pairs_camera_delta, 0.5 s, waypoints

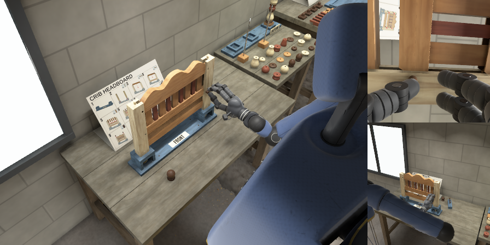R 138 -146 1427, -70 -58 41, 6 -63 -78, 21, tips 0 -23 177, 15 20 178, -15 21 178. Base. Camera 1889, 1 -68 -74

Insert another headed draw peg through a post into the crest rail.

position x=+30 y=+11 z=-10 rotation rx=+0.5 ry=+3.6 rz=-5.5 grip=-1 thumb thumb_x=+0 thumb_y=+1 thumb_z=+0 index index_x=+0 index_y=+0 index_z=+0 middle middle_x=+0 middle_y=+0 middle_z=+0 | base forward=+0 left=+0 turn_left=+0.0
